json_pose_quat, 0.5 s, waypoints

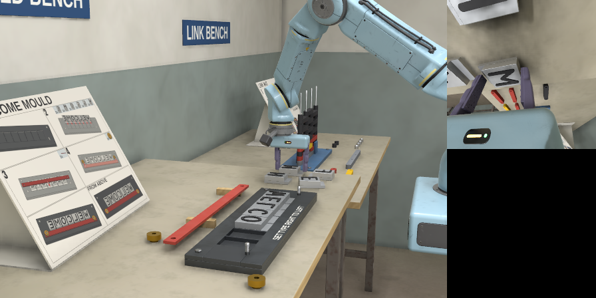R 545 -188 24, 0 0 -100, 100 4 0, 64. Camera 148 1358 383, 34 -92 -19, -94 -34 0
{"arm": {"position": [0.545, -0.188, 0.024], "rotation": [0.000, -0.693, -0.721, -0.002], "gripper": 0.064}}

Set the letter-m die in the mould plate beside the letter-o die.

{"arm": {"gripper": 0.041}}
